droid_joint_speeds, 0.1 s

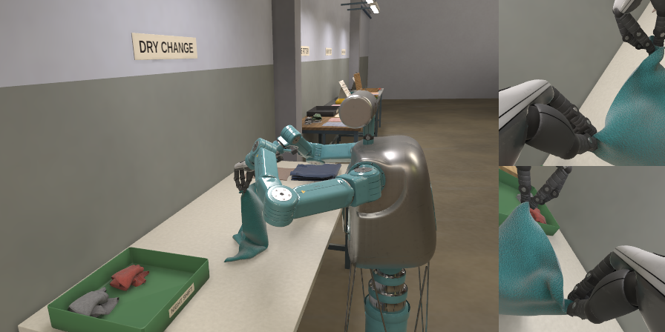R joints 85 28 -56 115 52 -86 43, 531 -41 1057, 18 10 -98, 84 50 21, 0, tips 14 37 125, 21 49 125, 6 52 126. L joints 95 50 -63 118 66 -74 40, 537 148 1073, 18 -9 -98, -87 44 -20, 0, tips 14 -36 125, 22 -48 125, 7 -47 125. Torso joints 248. Base. Camera -5 1443 1539, 35 -90 -26, -93 -35 -5

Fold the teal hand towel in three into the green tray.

[0.33, -0.09, 0.14, -0.10, -0.08, -0.36, 0.26, 1.00, 0.000, 0.000, 0.000, 0.000, 0.000, 0.000, 0.000, 0.000, 0.000, 0.30, -0.21, 0.09, -0.12, -0.10, -0.37, 0.32, 1.00, 0.000, 0.000, 0.000, 0.000, 0.000, 0.000, 0.000, 0.000, 0.000, 0.000, 0.000, 0.000, 0.00]
